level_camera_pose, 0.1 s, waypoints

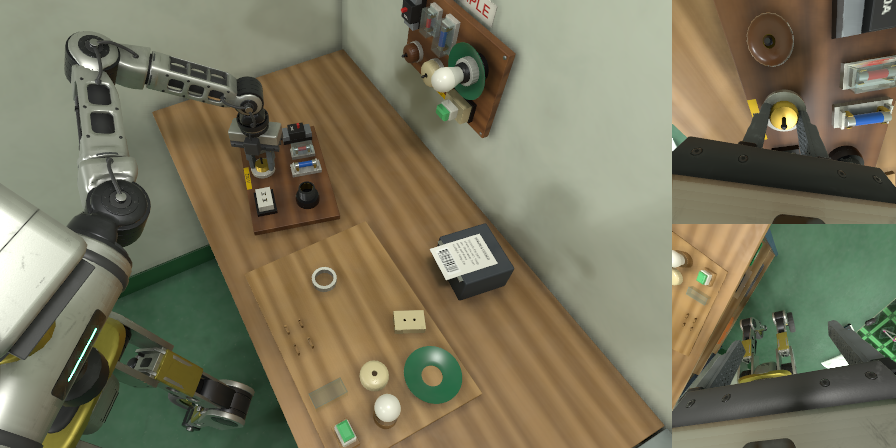R -153 602 -13, 0 100 0, -22 0 -98, 110. L -187 887 795, 0 100 1, 99 0 -16, 35. Base. Camera 933, -1 82 57, 100 1 0
R462651247500600500478500402110 L453722449500600501599500484035 B500500500

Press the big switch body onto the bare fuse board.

R462650247500600500478500402110 L453723449500600500600500493031 B501500500
